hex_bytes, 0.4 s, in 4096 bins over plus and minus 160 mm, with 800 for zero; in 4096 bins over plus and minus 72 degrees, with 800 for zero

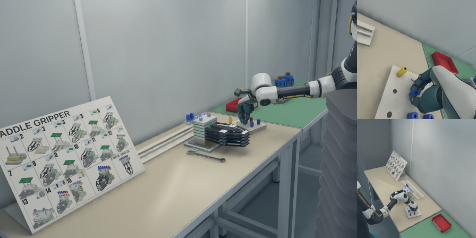R 271 501 1366, -1 100 3, -33 -3 94, 5, tips 16 37 124, 23 58 125, 7 57 125, -10 40 61, -21 40 55. Base. Camera 1394, -2 33 94, 100 7 0

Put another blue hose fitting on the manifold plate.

8028057C8800800800FFF80080080080080080080080080080280C7E17F88077E3800800800
